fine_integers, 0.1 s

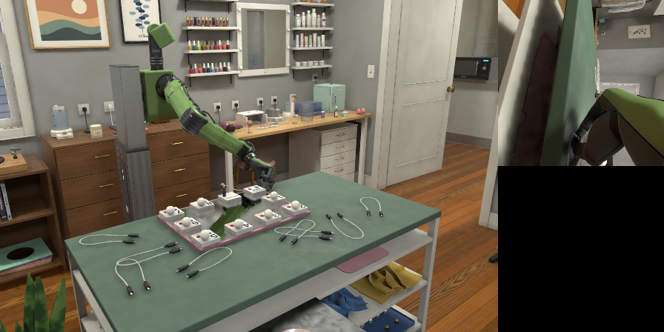R 264 -645 850, -46 -66 -60, 78 -62 9, 0, tips 13 36 123, 16 59 124, 6 44 63, -10 43 56. Base. Camera -532 -1949 1415, 46 84 -29, 87 -49 -2
26423,-64467,85023,22384,10251,-10594,0,1303,3631,12296,1582,5865,12448,622,4396,6326,-1005,4276,5590,0,0,0

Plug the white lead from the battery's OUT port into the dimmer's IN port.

26421,-64510,85421,22226,10116,-10671,0,1902,4533,12095,1774,4965,12125,622,4499,6252,-1001,4206,5639,11,0,5
